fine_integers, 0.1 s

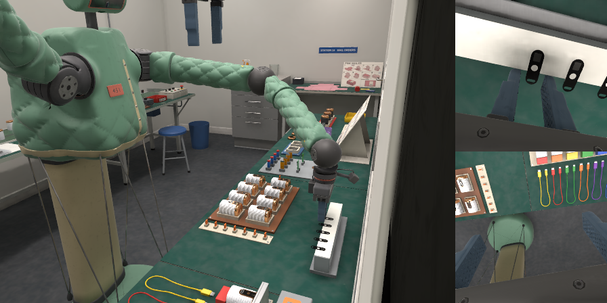R 675 -401 615, 0 0 -100, 0 -100 0, 110. L 908 -79 69, 0 0 -100, -7 -100 0, 25. Camera 958 -1064 624, -33 89 -33, 94 34 -3
67541,-40111,61530,-31395,-12,31,11000,90775,-7937,6908,-31372,1046,-64,2506

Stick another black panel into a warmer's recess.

67561,-40103,61522,-31389,-19,45,11000,90830,-7943,6926,-31373,1044,-69,1006
